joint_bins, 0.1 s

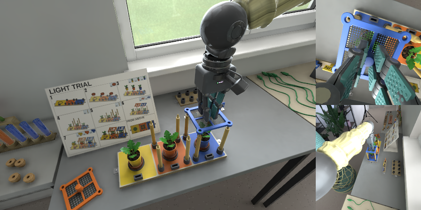R joints 116 37 62 113 -75 -72 94, 668 -97 192, -1 0 -100, 42 91 -1, 13. Torso joints 599. Base. Camera 491 210 517, 61 -44 -66, -64 -77 -8

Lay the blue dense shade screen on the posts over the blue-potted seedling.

128 128 128 128 128 128 128 25 128 128 128 128
